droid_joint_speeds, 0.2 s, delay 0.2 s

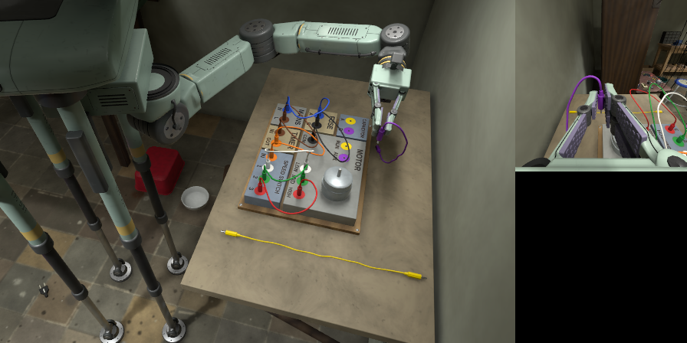R joints -49 95 80 80 12 82 76, 724 -135 258, -34 -91 -23, -94 35 0, 11. Torso joints 605. Base. Camera 405 -749 845, 5 65 -76, 100 -8 0

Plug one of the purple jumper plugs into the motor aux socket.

[-0.37, -0.23, 0.18, 0.10, 0.11, 0.25, 0.28, 1.00, -0.004, 0.000, 0.000, 0.00]
